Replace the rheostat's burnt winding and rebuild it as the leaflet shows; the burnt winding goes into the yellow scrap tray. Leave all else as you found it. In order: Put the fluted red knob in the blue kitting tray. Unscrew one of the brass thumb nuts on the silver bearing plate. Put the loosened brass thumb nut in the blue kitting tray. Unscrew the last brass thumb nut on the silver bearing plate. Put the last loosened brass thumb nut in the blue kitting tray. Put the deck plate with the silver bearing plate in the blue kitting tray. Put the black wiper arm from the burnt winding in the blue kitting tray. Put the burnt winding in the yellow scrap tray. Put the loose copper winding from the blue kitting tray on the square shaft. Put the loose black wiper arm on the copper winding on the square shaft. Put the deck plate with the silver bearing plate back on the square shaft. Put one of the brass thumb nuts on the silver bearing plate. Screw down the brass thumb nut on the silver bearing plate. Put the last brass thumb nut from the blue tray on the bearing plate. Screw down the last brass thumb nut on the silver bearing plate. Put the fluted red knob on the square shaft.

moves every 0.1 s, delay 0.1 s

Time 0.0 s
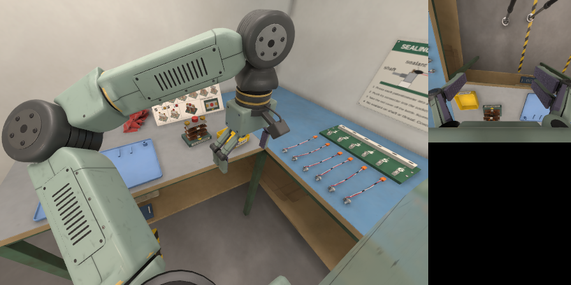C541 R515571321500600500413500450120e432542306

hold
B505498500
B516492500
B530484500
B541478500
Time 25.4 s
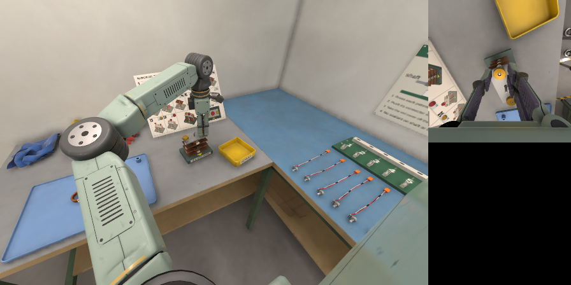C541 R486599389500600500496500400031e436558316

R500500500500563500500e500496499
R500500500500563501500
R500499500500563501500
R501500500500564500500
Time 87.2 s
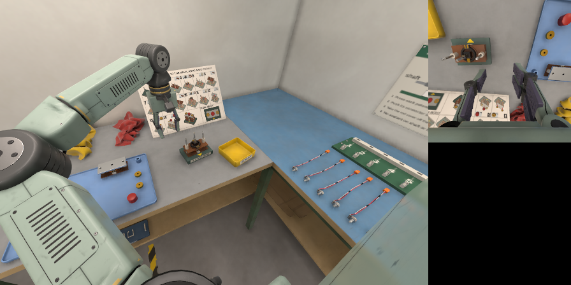C541 R458590377500600500414500450051e420550298

R543492514501499500483
R533501511501499499500
R521510507501499499493
R509515503500499500500
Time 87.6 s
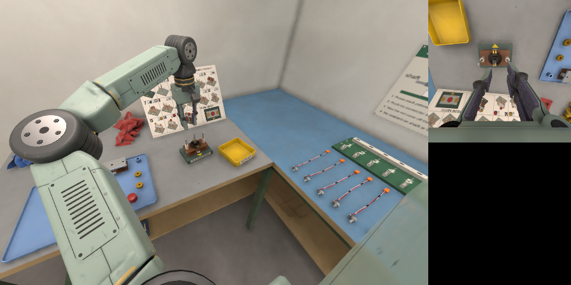C541 R476587383500600500415500448031e430548308

R503514501
R501509500
hold
hold
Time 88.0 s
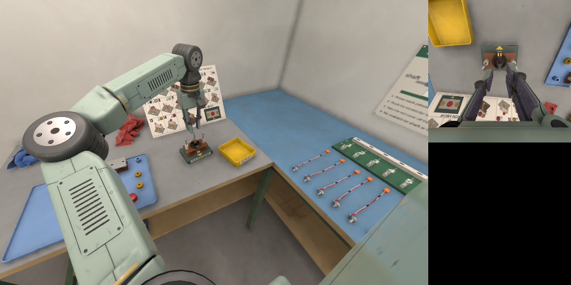C541 R478592383499600500415500447026e430550309

hold
R499506501
R499513501
R499523500
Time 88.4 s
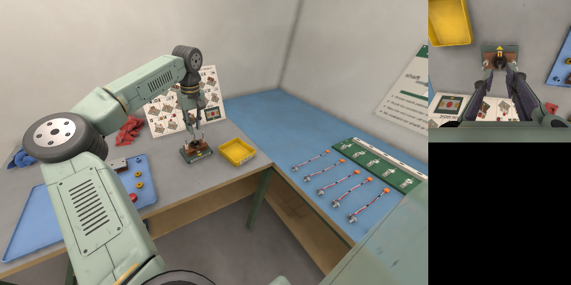C541 R478594384500600500415500447026e430551309

R500530500
R500532500
R500528500
R499520500
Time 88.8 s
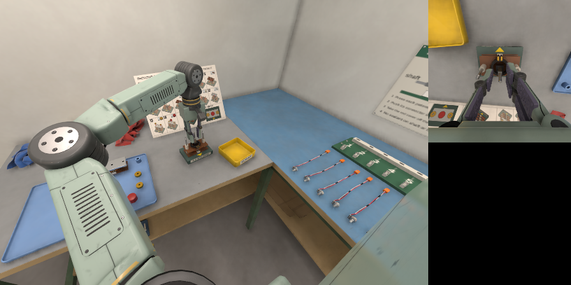C541 R478605383500600500415500447026e428556309

R500512500
R501506500
hold
R500500500
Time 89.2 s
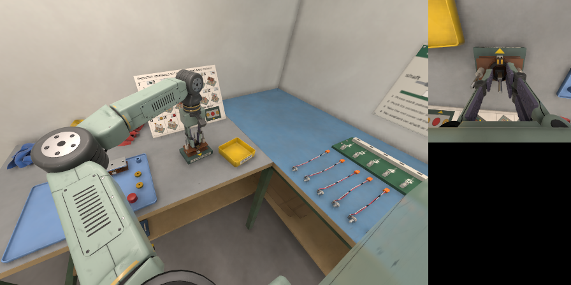C541 R478610383500600500415500447026e427559310

R499500500500500500474
hold
R500500500
hold
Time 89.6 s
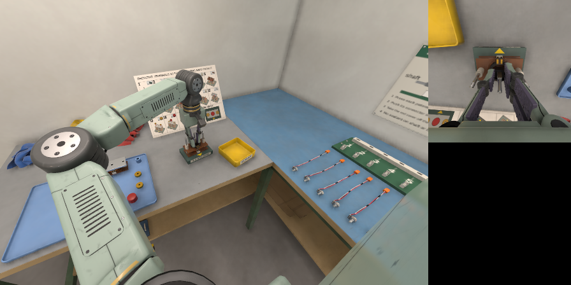C541 R478610383500600500415500447018e427559310

hold
hold
hold
hold
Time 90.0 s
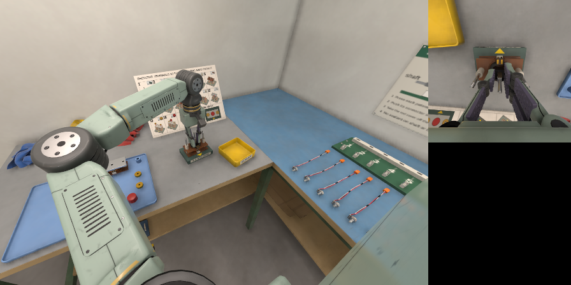C541 R478610383500600500415500447018e427559310

R500494500
R500488500
R500482500
R500479500
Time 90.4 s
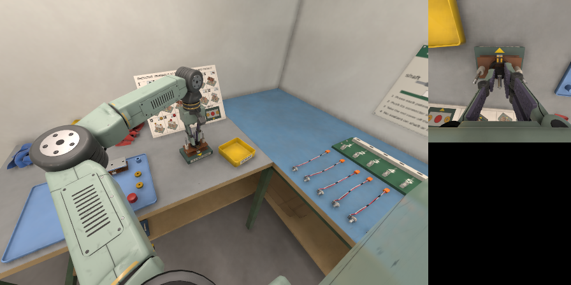C541 R478607383500600500415500447017e427558309

R500477500
R500477500
R500477500
R500478499
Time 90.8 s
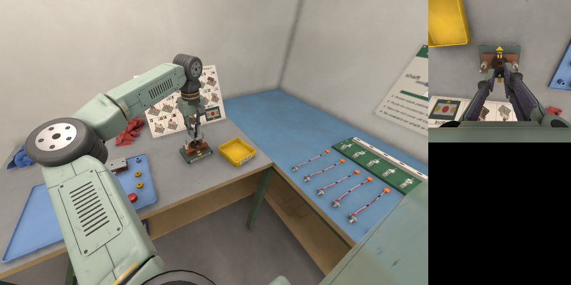C541 R478597383500600500415500447017e429554309

R499478499
R496479497
R488484492
R477491485
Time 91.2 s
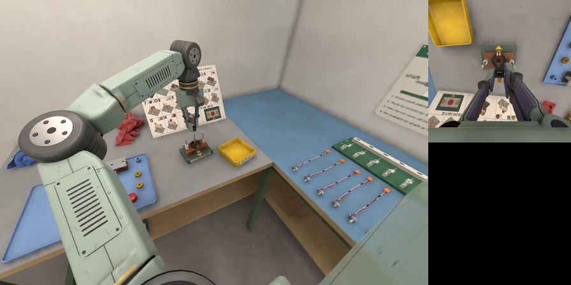C541 R477589382500600500415500447017e430549309

R467500477
R460504471
R457509469
R455512468
